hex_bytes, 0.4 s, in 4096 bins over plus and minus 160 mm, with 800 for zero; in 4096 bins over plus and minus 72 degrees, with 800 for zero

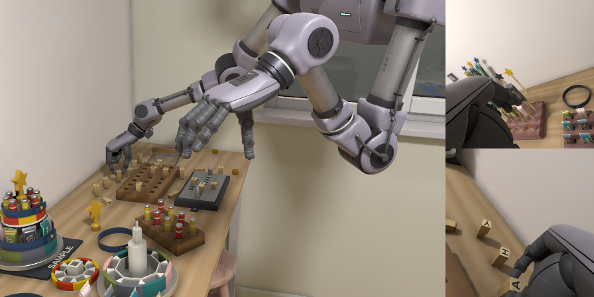R -332 568 1352, -4 100 -3, -96 -4 -27, 5, tips 15 31 124, 22 60 126, 5 44 74, -11 41 66, -27 37 59. L 1 225 639, -16 99 -6, 92 17 35, 96, tips 15 12 123, 26 -105 124, 5 -106 125, -16 -106 122, -40 -102 103. Base. Camera 620, 2 33 94, 100 -5 0

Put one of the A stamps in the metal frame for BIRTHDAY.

84474B5657FD7EF908FFF80E87E7D27F27957D38008017CB8018017CB8007FF7D8800800800800800800000800800800800800800800800800800800800800800800800800800
